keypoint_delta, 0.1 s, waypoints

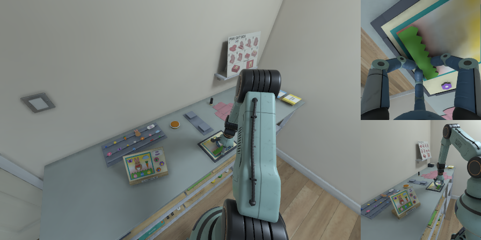R 283 756 517, 0 100 -1, 38 1 93, 24, tips 0 -20 131, 27 14 134, -10 0 133. Base. Camera 769, 0 68 73, 100 0 0

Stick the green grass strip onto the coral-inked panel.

R500500500506500514495500487t500498500i494498497m501503498 B500500500
